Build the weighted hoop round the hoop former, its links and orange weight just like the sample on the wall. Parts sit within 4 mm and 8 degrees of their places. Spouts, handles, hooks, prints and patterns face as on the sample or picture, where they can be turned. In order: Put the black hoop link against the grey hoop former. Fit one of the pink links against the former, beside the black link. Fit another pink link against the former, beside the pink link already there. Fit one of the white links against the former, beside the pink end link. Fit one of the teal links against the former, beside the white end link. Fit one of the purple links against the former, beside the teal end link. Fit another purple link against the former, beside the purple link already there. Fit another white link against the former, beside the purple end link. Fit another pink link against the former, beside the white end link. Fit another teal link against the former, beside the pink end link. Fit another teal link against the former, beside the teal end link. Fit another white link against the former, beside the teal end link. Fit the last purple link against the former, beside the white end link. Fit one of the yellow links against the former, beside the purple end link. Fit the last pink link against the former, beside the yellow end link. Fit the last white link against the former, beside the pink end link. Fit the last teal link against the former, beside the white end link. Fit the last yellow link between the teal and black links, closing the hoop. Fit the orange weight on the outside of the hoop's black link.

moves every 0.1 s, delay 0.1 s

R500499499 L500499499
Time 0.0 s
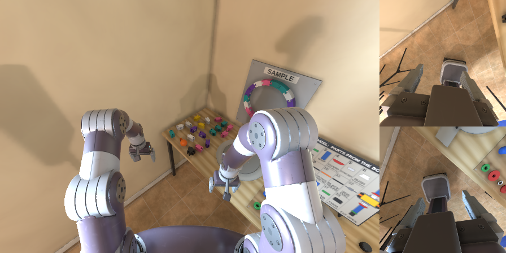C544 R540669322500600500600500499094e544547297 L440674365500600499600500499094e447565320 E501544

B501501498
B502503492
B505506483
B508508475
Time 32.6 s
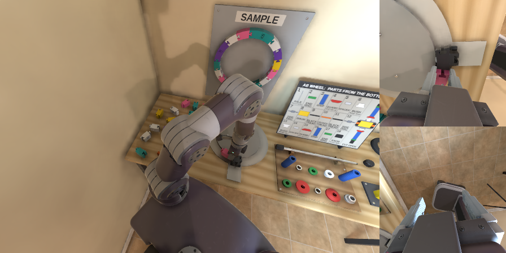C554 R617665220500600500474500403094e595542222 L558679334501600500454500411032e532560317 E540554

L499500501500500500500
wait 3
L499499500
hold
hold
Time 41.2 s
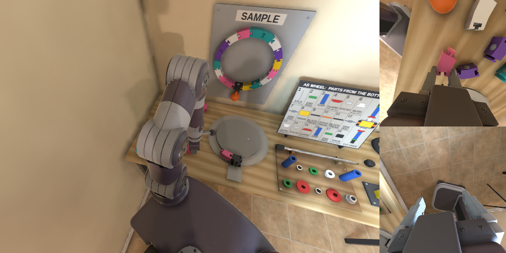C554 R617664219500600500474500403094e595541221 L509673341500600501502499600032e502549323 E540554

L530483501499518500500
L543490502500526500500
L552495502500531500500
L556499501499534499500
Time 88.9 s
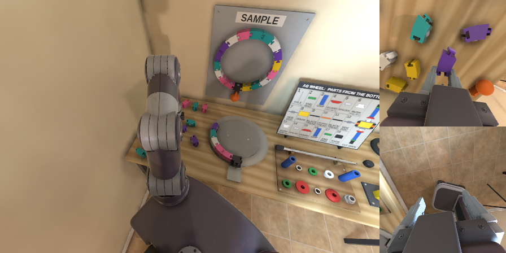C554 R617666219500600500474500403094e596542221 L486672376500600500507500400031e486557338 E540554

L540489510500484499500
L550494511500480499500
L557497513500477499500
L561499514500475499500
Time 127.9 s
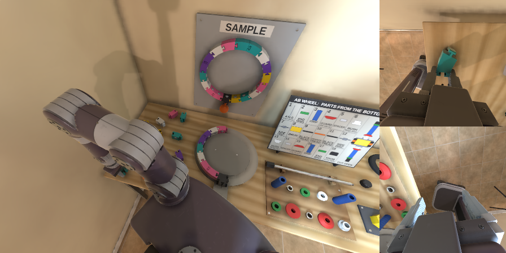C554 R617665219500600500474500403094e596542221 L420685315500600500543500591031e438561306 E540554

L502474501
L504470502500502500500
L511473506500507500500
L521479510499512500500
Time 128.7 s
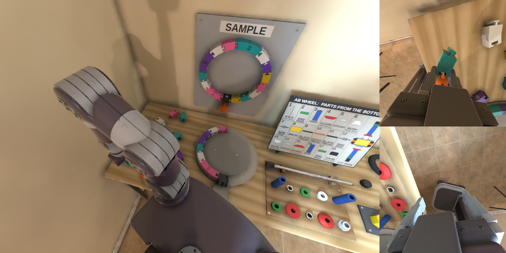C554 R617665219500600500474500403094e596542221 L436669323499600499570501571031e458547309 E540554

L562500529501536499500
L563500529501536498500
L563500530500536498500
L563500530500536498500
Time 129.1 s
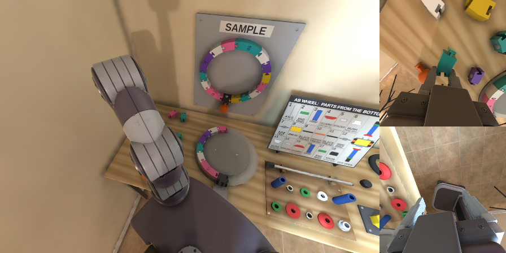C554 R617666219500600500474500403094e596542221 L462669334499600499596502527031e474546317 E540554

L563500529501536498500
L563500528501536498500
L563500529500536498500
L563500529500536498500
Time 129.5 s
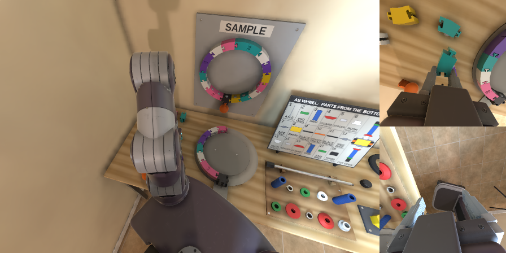C554 R617666219500600500474500403094e596542221 L484669345498600500598502481031e485547321 E540554

L563500529500536498500
L563501528500536499500
L562501528500536499500
L562500528501536498500
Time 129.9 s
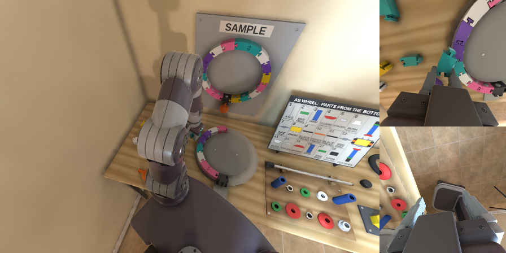C554 R617666219500600500474500403094e596542221 L513669359498600499571501430031e504552329 E540554

L562500529500536498500
L561500528500536499500
L558501527501534499500
L553503524501531498500
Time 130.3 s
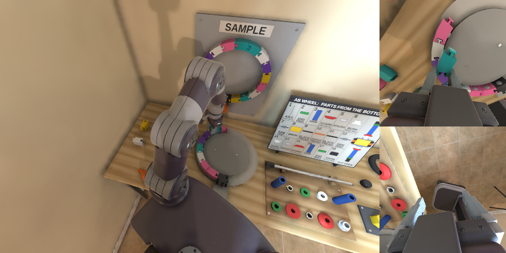C554 R617666219500600500474500403094e596542221 L539669371498600499526500403031e517561334 E540554

L544506520500526498500
L534508516500521499500
L523509511501514499500
L513508506501508499500
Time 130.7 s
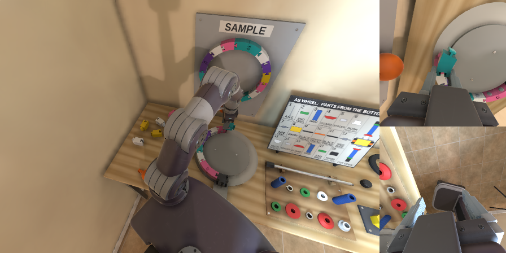C554 R617666219500600500474500403094e596542221 L556672379499600499491499400031e525570338 E540554

L506504503
hold
hold
L499500499
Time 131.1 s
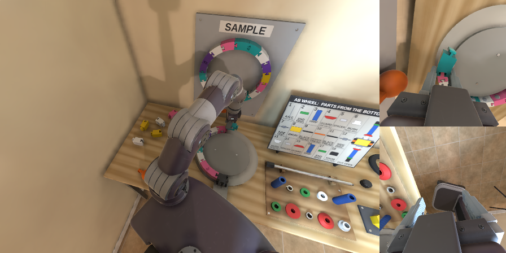C554 R617666219500600500474500403094e596542221 L558674380500600500487500401031e526572338 E540554

hold
L498502500
L497503500500499500500
L498503500
L499503499
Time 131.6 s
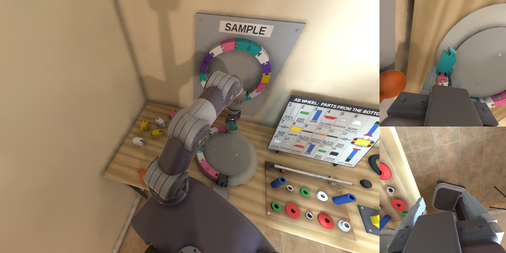C554 R617666219500600500474500403094e596542221 L558675380500600500488500401031e526572339 E540554

L499503499
L499503499
L499502500
hold
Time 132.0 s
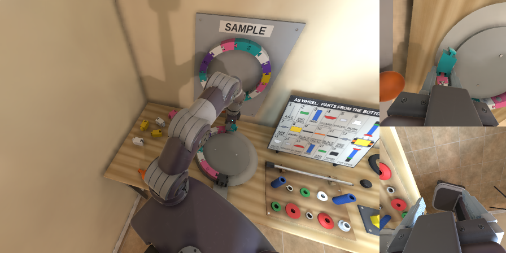C554 R617666219500600500474500403094e596542221 L558676380500600500488500401031e527573339 E540554

hold
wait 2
L499499499
L498498499
hold
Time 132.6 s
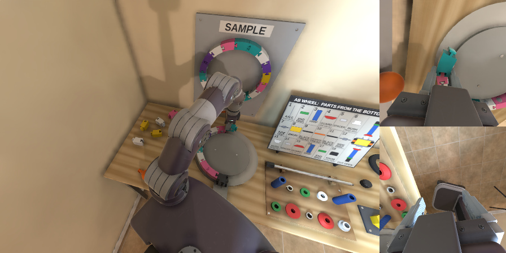C554 R617666219500600500474500403094e596542221 L558676380500600500488500401031e527573339 E540554

hold
hold
L499501500
hold
L498500499
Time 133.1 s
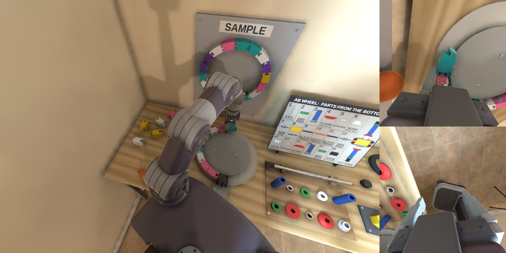C554 R617666219500600500474500403094e596542221 L558677380500600500488500401031e527573339 E540554

L497500498500501500500
L497503497
L498506498
L498510499
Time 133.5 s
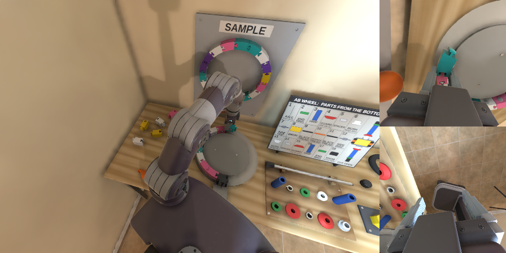C554 R617666219500600500474500403094e596542221 L557677380500600500487500401031e527573339 E540554

L499513499
L499511499
hold
hold
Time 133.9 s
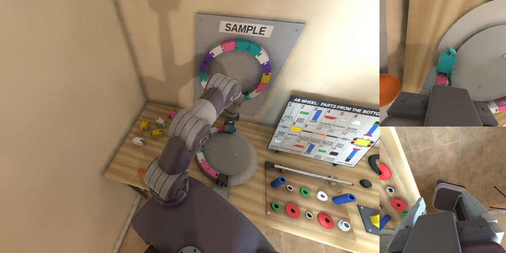C554 R617666220500600500474500403094e596542221 L557680380500600500487500401031e527575340 E540554

L498505499
L499500500500500500500
hold
hold
hold
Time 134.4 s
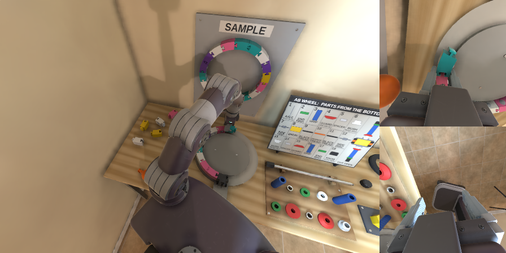C554 R617666219500600500474500403094e596542221 L557679380500600500487500401031e527575340 E540554

L499499500
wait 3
L499499499500500500515
hold
hold
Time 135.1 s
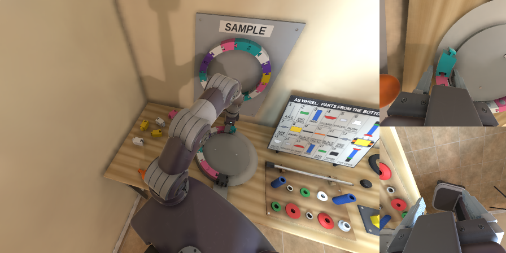C554 R617666219500600500474500403094e596542221 L557679380499600500487500401046e527575339 E540554

L499491500
L499479500
L499480491
L500493478
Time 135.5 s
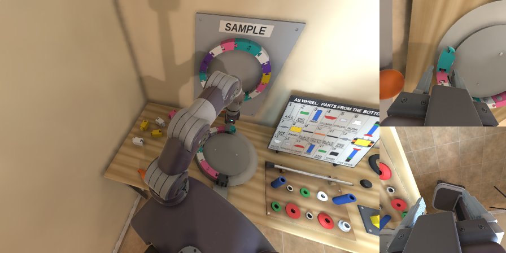C554 R617666219500600500474500403094e596542221 L557674379500600500487500401046e526572338 E540554

L500505478
L499511488
L499514497
L499515500
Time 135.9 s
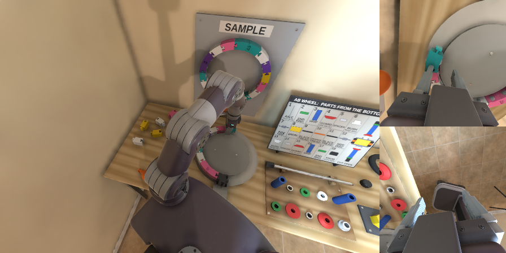C554 R617666219500600500474500403094e596542221 L557677373500600501487501401046e527570336 E540554

L499517500
L499516500
L499513500
L499510500
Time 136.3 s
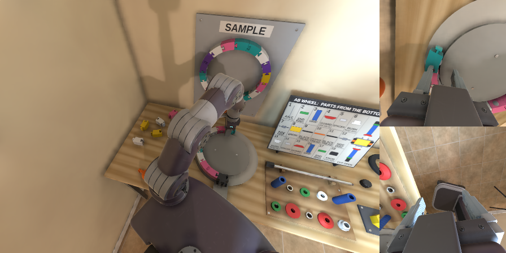C554 R617666220500600500474500403094e596542221 L557681373499600501487501401046e528573337 E540554

L499509500
L499509500
L499504500498501500500
L499496499
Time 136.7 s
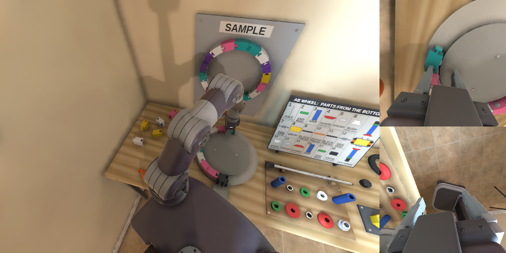C554 R617666220500600501474501403094e596542222 L558681373500600502487502401046e528573337 E540554

L494490499
L486486500
L472486499
L459487499500501500500
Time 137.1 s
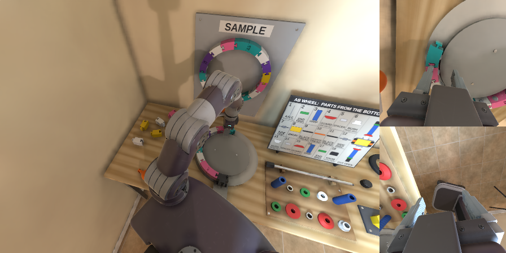C554 R617666219500600500474500403094e595542221 L551677373500600500487500401046e523568336 E540554

L447490498
L437492498500502500500
L431495498
L429497498500502501500
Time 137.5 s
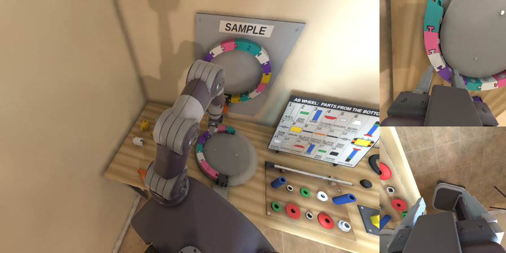C554 R617666219500600500474500403094e596542221 L527673372501600500484500401046e509560336 E540554

L429498498
L430499497500501501500
L432500497500502501500
L436501498
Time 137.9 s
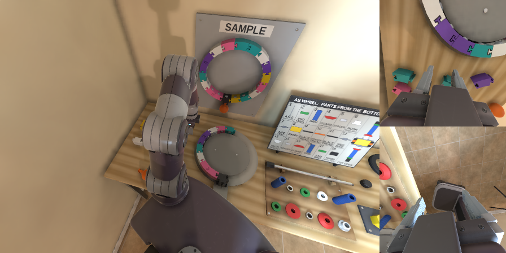C554 R617666219500600500474500403094e596542221 L498673371501600500482500402046e492556336 E540554

L445503498500501502500
L456506498500501502500
L468507499
L480507499
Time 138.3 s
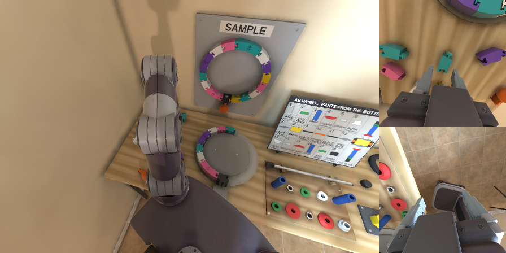C554 R617666219500600500474500403094e596542221 L479675370501600500480500402046e482558337 E540554

L489505499
hold
L499500500
hold
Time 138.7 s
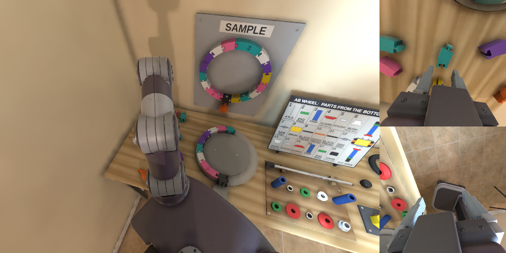C554 R617666219500600500474500403094e596542221 L476677370500600500480500402046e480559338 E540554

hold
hold
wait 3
L502506501500501500500
L503512502500502500500
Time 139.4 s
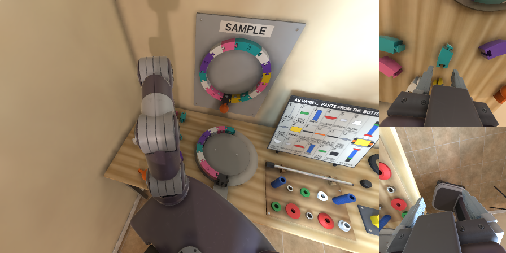C554 R617666219500600500474500403094e596542221 L477677370500600500480500402046e480559338 E540554

L502515501
L500515500
L500513499
L500510499
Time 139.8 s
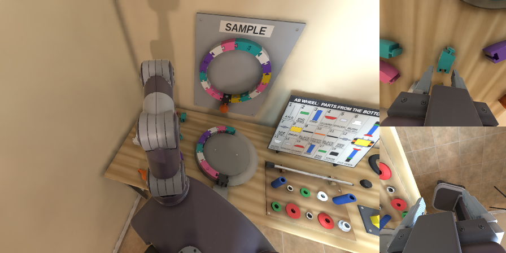C554 R617666219500600500474500403094e596542221 L477683371500600500479500402046e480563341 E540554

L500505499
hold
hold
L499499499500500500460
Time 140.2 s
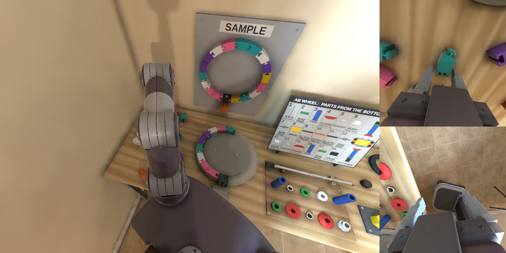C554 R617666219500600500474500403094e596542221 L477686371500600500479500402046e480565343 E540554

L499499500500500500460
L500499500500500500465
hold
hold
hold
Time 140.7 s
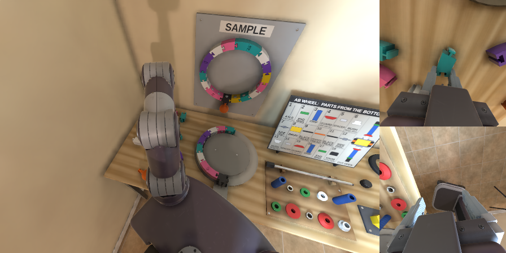C554 R617666219500600500474500403094e596542221 L477686371500600500479500402031e480565343 E540554

L500498499
L500491499
L500482500
L501474500
L503471499
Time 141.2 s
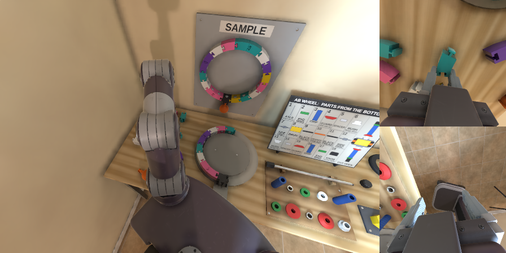C554 R617666219500600500474500403094e596542221 L478679371500600500479500402031e481560339 E540554

L512473500500501500500
L523479501500502500500
L536486502500503499500
L548491502499504499500
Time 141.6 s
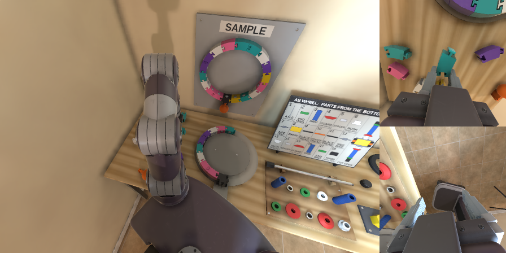C554 R617666219500600500474500403094e596542221 L487670371499600500476500403031e487554334 E540554

L558496503500505499500
L563499503500506499500
L565500503500506499500
L566500502500505499500
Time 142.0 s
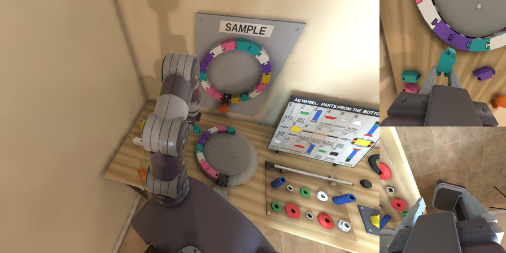C554 R617666219500600500474500403094e596542221 L512669373499600500469500405031e501556334 E540554

L567500502500505498500
L566500503500506498500
L566500503500506499500
L565500502500505499500
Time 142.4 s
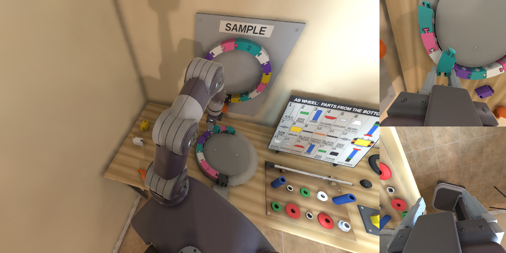C554 R617666219500600500474500403094e596542221 L540669374499600500461500408031e516561334 E540554

L562501502500505498500
L556503502500505498500
L546505502500504499500
L536507502500503499500
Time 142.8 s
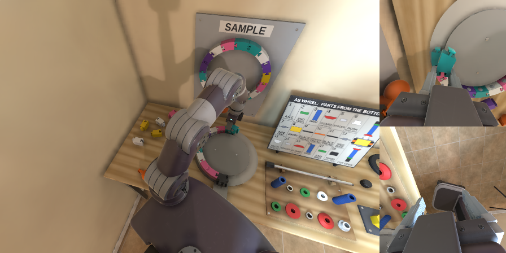C554 R617666219500600500474500403094e596542221 L564670375499600500455500411031e529569335 E540554

L524508501500502499500
L514508500
L505505500
hold
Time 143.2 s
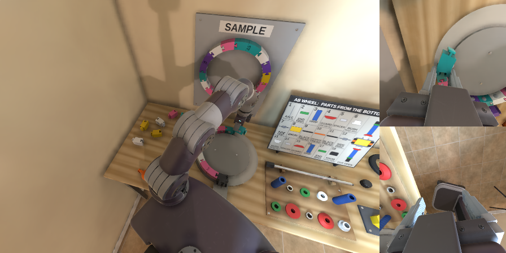C554 R617666219500600500474500403094e596542221 L571673375499600500453500412031e533575335 E540554

hold
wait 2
L498500501500501500500
L497501502
L496502502500501499500
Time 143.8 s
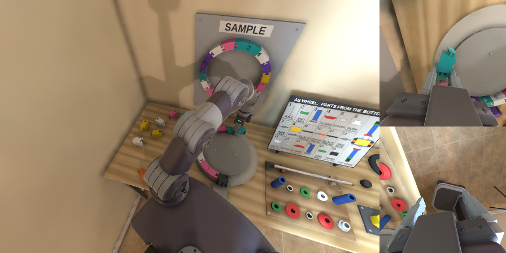C554 R617666219500600500474500403094e596542221 L571674376500600500453500412031e533575336 E540554

L497502501
L498502500
L499502500
L499503500
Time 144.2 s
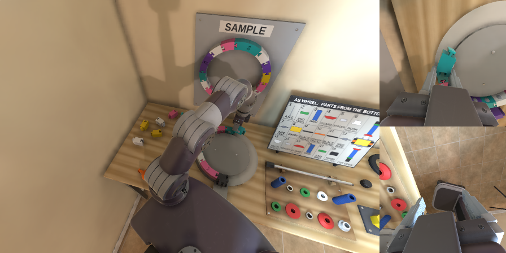C554 R617666219500600500474500403094e596542221 L570675376500600500452500412031e533576336 E540554

L499503500
L499502500
hold
hold
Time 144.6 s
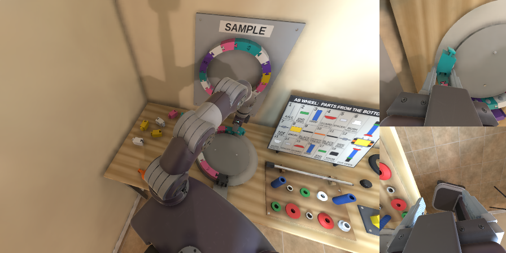C554 R617666219500600500474500403094e596542221 L570676376500600500452500412031e533576336 E540554

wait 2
L499500499
L498503499
L498509499
L498515499
L499513499
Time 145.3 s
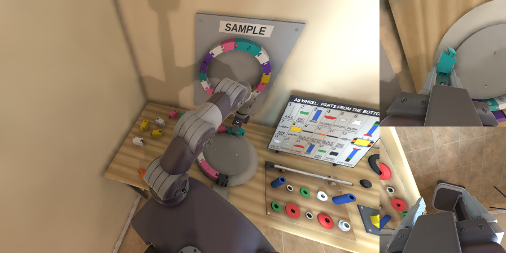C554 R617666219500600500474500403094e596542221 L570678377501600500452501412031e533577337 E540554

hold
hold
hold
L499500500500500500500
hold
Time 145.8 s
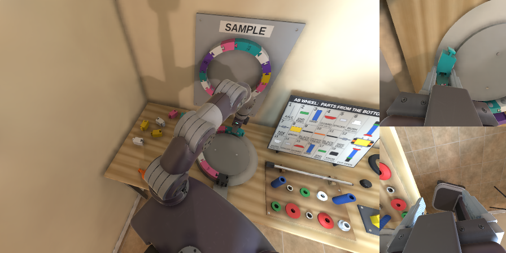C554 R617666220500600500474500403094e596542221 L570679377500600500452501412031e534578337 E540554

hold
hold
L499499500
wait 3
L499499499500500500516
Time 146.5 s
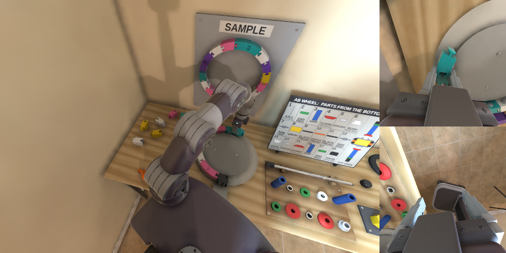C554 R617666219500600500474500403094e596542221 L570679376500600500452500412031e533578337 E540554

hold
hold
L499491500
L499479499
